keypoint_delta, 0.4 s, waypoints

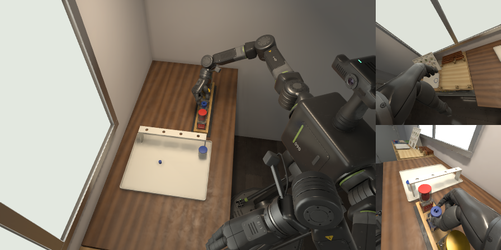R 87 1021 945, 27 86 -44, -84 -1 -55, 15, tips 15 26 124, 15 67 125, 6 45 63, -10 43 56, -22 42 51. L 105 594 140, 0 100 0, 96 0 28, 96, tips 15 12 123, 21 -106 124, 4 -106 125, -13 -107 122, -28 -104 102. Base. Camera 1154, 0 79 61, 100 0 0

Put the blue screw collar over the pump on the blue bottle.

R508503502473500483494500504t501518495i502483495m500499500r500500500l501499500 L500500500 B500500500
